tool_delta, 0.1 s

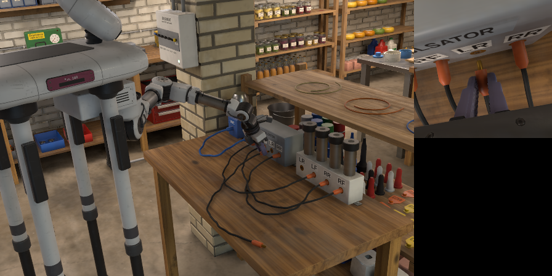R 193 806 1786, 35 91 20, 45 2 -89, 15. Base. Camera 858, -2 38 93, 100 6 0

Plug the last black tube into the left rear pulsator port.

R512501505500500500485 B500500500
